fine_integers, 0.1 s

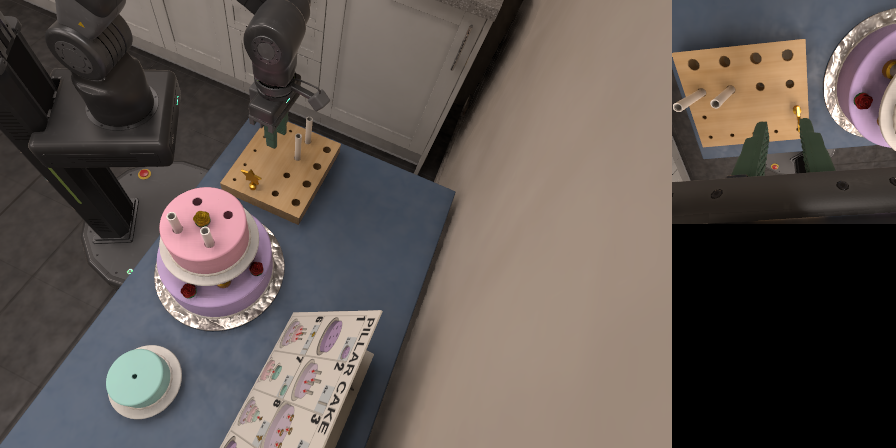R 427 -219 236, -1 0 -100, -50 -87 1, 29. Base. Camera 427 -753 869, 14 46 -88, 99 -9 11
42663,-21930,23573,30314,-8054,-123,2930,0,0,0

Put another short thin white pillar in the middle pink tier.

44989,-17580,22018,30364,-8055,-60,2930,10,22,0
